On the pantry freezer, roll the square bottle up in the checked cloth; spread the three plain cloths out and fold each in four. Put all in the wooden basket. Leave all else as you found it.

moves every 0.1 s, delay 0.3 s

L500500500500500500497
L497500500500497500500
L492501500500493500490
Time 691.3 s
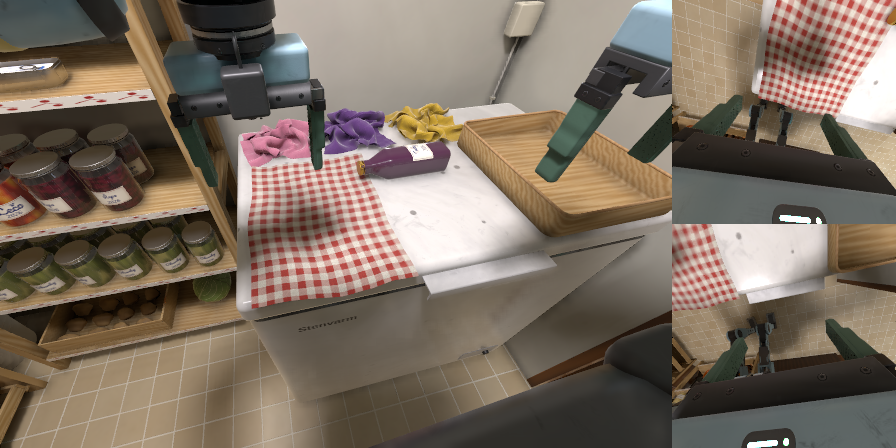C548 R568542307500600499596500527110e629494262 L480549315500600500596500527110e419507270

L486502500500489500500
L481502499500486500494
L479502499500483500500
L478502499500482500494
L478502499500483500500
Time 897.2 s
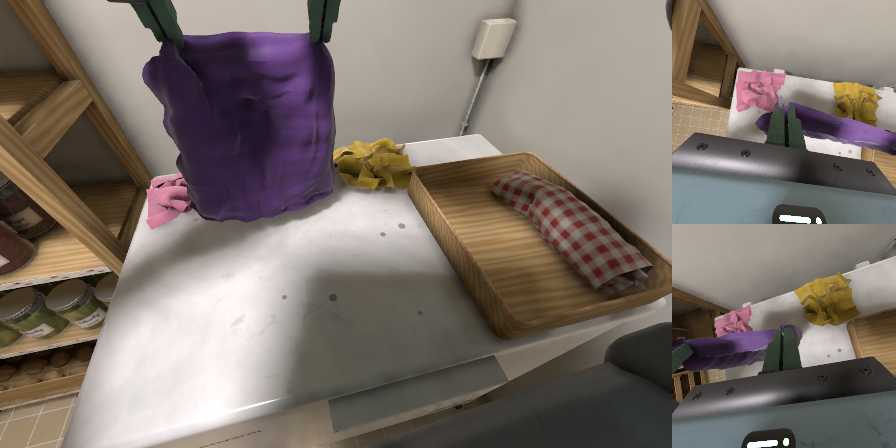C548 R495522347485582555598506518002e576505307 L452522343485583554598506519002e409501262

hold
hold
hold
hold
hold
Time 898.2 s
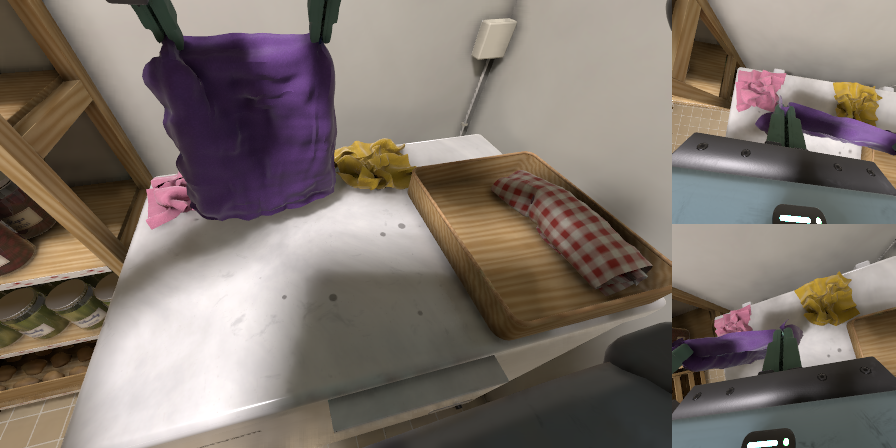C548 R495523346485583554598506518002e576505307 L452523342485583554598506519002e408501262

R504517482496499498500 L504518479496499498500
R505517481496500498500 L505518479496499498500
R505518481496500499500 L506518479496499498500
R505517481496499499500e507503500 L506517479496499499500e493501496
R505517480496499499500 L505517479496499499500
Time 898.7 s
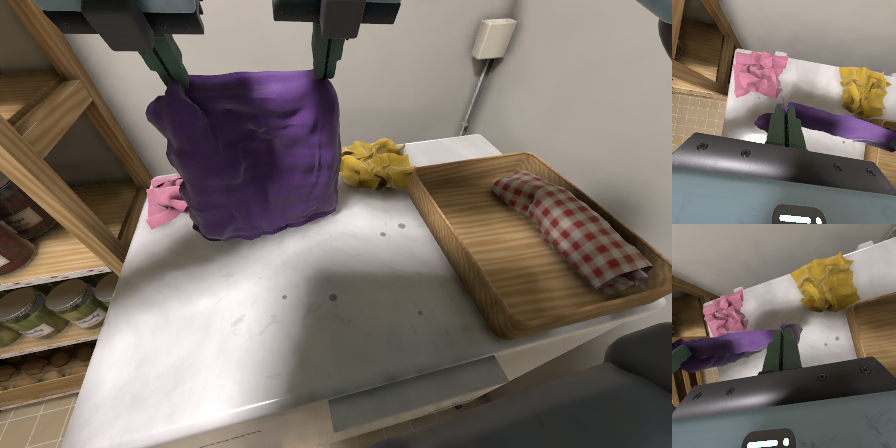C548 R497531338487586548598504520002e578508308 L454531333487586549598504519002e404503261

R505516480496499499500 L505517478496500499500
R505517481496499498500 L506517479496500499500
R505518482496500498500 L506517480496499498500
R505518481497500499500 L505518480496499498500
R504518481497499499500 L505518480497499499500
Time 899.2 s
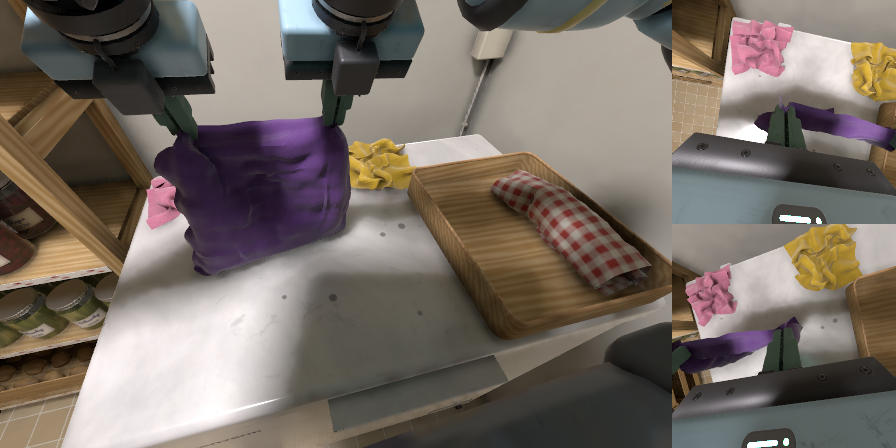C548 R500541328488590542598503521002e582511309 L457541321488590543598503520002e400505259

R504518482497499499500 L506518480497499499500
R505518483497499499500 L505519480497500499500
R505518483497499499500 L505519481497500499500
R504519482496499499500e502503500 L505518481497499499500
R504519482496499498500e502504501 L505518480497499499500
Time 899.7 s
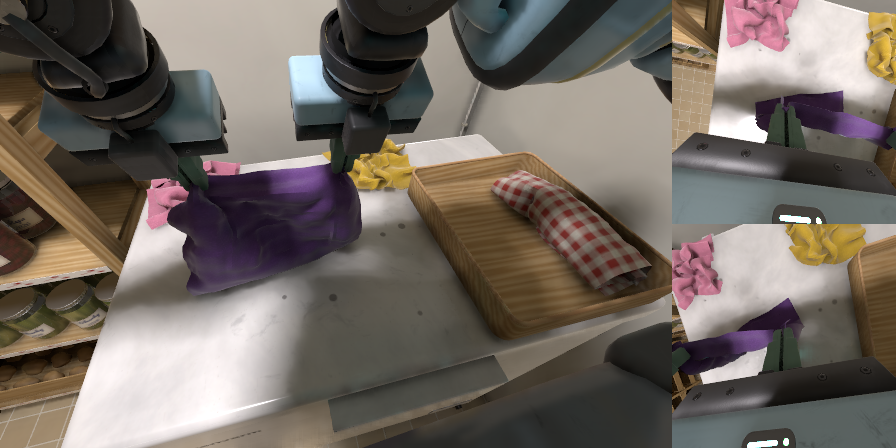C548 R503551318490592537598502522002e584515310 L461551310490592537598502521002e397509259

R505518482497499498500 L505519480497499499500e498503500
R504519483497500499500 L505519481496499499500
R504519483496500499500 L506518481496499498500
R505519483496499499500 L506519480496500498500
R505518483496499499500 L505519480496500499500
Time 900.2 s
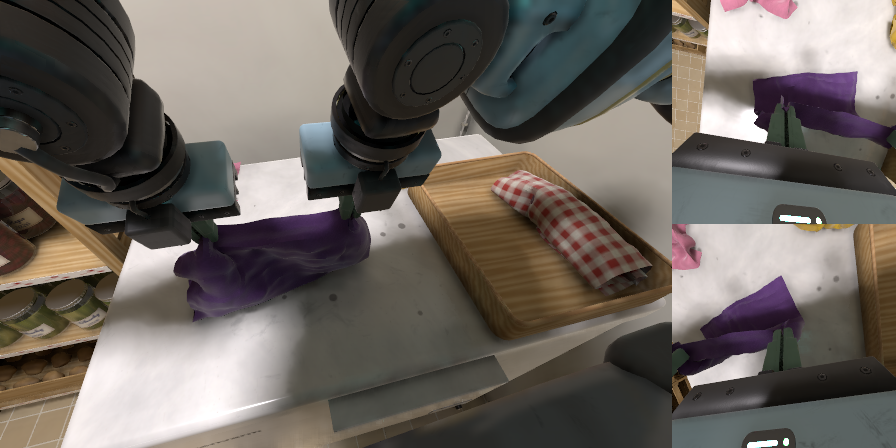C548 R505561308492595531597501523002e585518311 L463561300491594532597501523002e395512259

R505519483496499499500 L505519481496499499500
R504519483496499499500 L505519481496499499500
R504519483496499498500 L505519481496499499500
R504519482496499498500 L505519481496499498500
R504520483496499499500 L505519481495499498500e501507503
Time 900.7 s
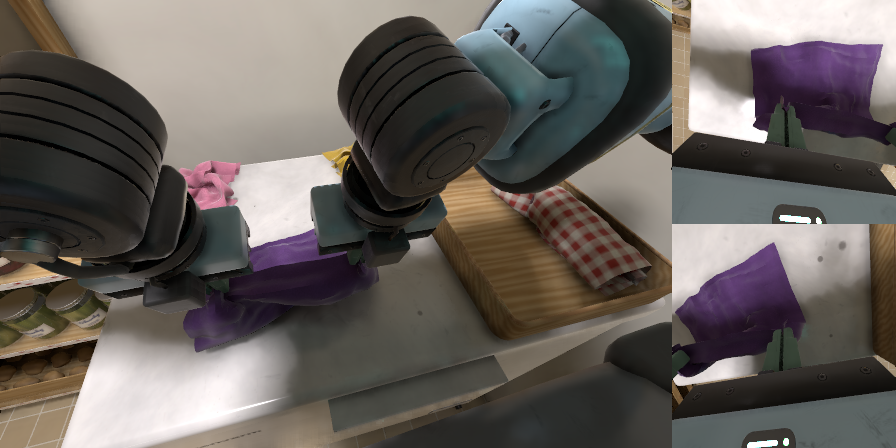C548 R508572299493597524597501525002e585523312 L466572289493597525597501524002e395516260

R504519484495499499500 L505519481495499499500
R505518485495499499500 L505518483496500499500
R504516486496499499500e499506501 L504516485496500498500
R502513489497500499500 L503513488496499498500
R501509493497500499500 L502509492497499499500
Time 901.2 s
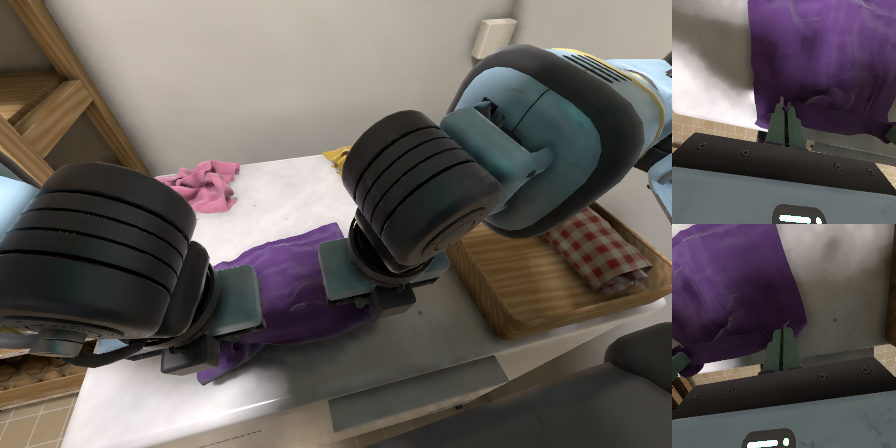C548 R511582289495599516597500526002e584529313 L469582278495599517597500526002e396520263

R501505496 L501505496
hold
hold
hold
R499498504500499499500 L500498502499499500500
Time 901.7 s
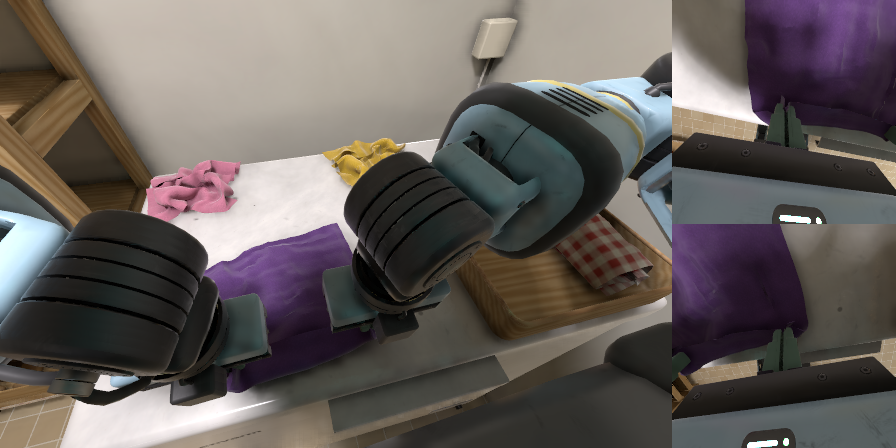C548 R512587285497599511596500527002e583531314 L471587274497599512596499527002e396524264

R498496508499498499500 L499496505498498500500
R496496512498497499500 L497495508498497499500
R495496514498496499500 L496495511498497499500
R494497515498497499500 L495496512498497499500
R493498516499497500500 L495498512498497500500
R493499516499497500500 L495499512498497500500
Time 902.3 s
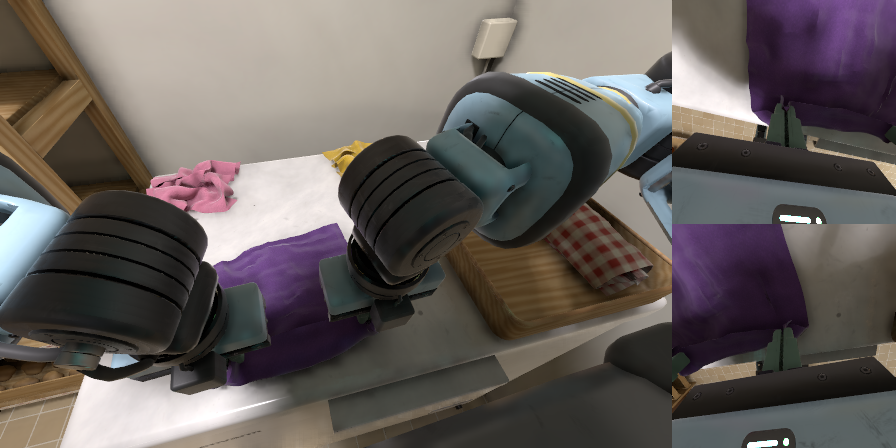C548 R511586288498600509596499529002e583531314 L470586276498600510596500529002e395524263

R494500516498497499500 L495500512498497500500
R494500516 L495500513499498499500e499498498
R493500516499498500500 L494501513499498499500e498500498
R493501516499498500500 L494501512499498499500
R493501516499498499500 L494501513499498500500
